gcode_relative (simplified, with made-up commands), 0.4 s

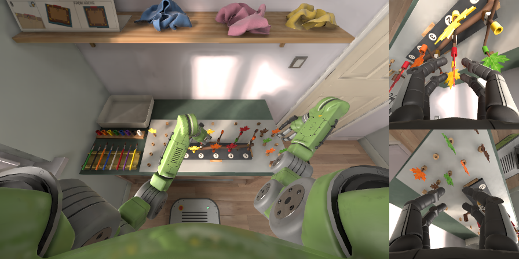R 488 -505 1024, 13 17 -98, -81 59 0, 34, tips 19 -25 146, 18 25 147, -18 25 146, -18 -25 146. L 459 -43 1036, 32 -27 -91, 65 76 -1, 26, tips 19 21 146, 18 -21 146, -18 -21 147, -18 21 146. Base. Head 0 57. Camera 103 -2 1660, 54 0 -84, 0 -100 0

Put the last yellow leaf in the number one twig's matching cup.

T1 G91 G1 X0.0 Y0.0 Z0.0 A0.0 B0.0 C0.0 S33.8
T2 G91 G1 X0.6 Y0.4 Z42.3 A0.3 B0.0 C-1.0 S26.3
